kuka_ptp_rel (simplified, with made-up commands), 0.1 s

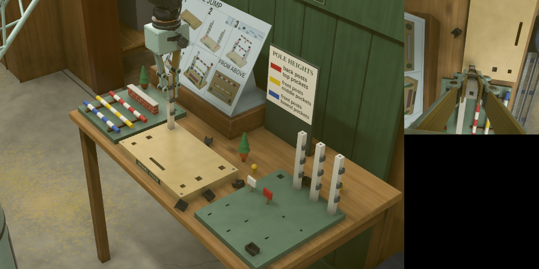R joints -20 50 93 0 36 -70, 825 294 957, 0 0 -100, -100 0 0, 16. Torso joints 237. Camera -106 -1128 1938, 50 66 -56, 80 -60 -1

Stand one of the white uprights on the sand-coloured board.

PTP_REL {A1 0.00, A2 0.22, A3 0.00, A4 0.00, A5 -0.21, A6 0.00}
GRIP(0.1)
